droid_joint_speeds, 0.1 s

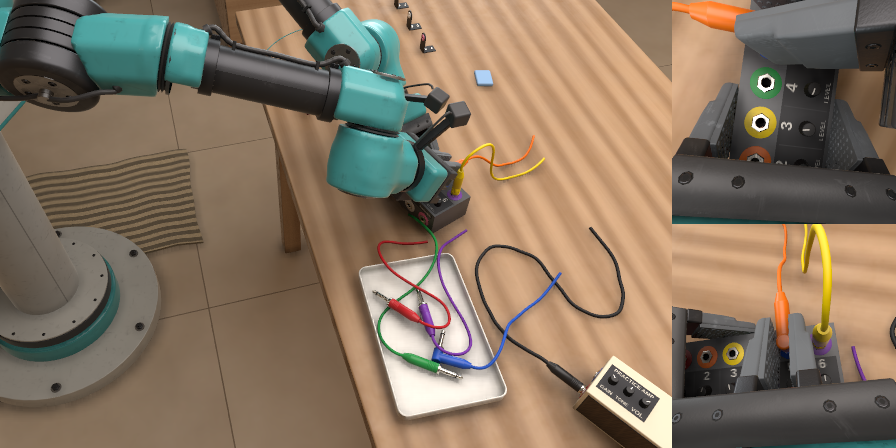R joints -10 77 33 32 37 -67, 929 4 77, 52 64 -56, 78 -63 -1, 12. L joints -12 68 59 7 20 -39, 880 27 40, 52 -43 -74, -64 -77 0, 70. Camera 928 -645 749, -14 60 -79, 96 27 3

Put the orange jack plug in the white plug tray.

[-0.05, -0.11, 0.00, -0.12, 0.07, 0.17, 1.00, 0.00, 0.01, -0.01, -0.05, 0.00, 0.04, 0.42]
